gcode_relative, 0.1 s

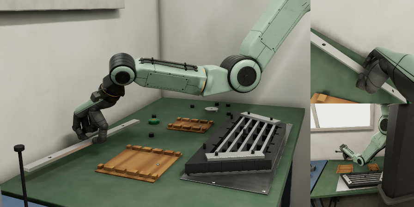R 708 270 38, 0 0 -100, 95 -30 0, 9, tips 22 35 128, 24 75 130, 8 52 80, -13 49 72. Base. Camera 196 1175 417, 31 -92 -25, -95 -31 -4

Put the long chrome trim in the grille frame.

G91 G1 X-0.1 Y-0.1 Z18.5 A0.0 B0.0 C0.0 S0.0
M100 (middle) 0.0 0.0 -1.4
M100 (ring) 0.0 0.2 -1.9
